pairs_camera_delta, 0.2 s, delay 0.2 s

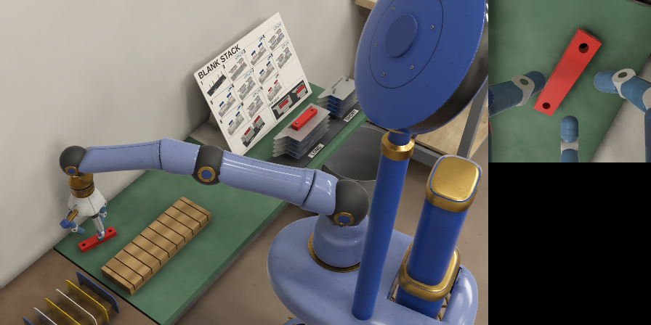R -402 177 1732, 2 72 69, -60 -55 58, 50, tips 0 -33 146, 29 17 146, -28 16 146. Base. Camera 1379, -1 -72 -70

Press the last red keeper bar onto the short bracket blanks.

position x=+0 y=+13 z=+13 rotation rx=+0.0 ry=+0.0 rz=+0.0 grip=-4 thumb thumb_x=+0 thumb_y=+4 thumb_z=+0 index index_x=-3 index_y=-2 index_z=+0 middle middle_x=+2 middle_y=-2 middle_z=+0 | base forward=+0 left=+0 turn_left=+0.0
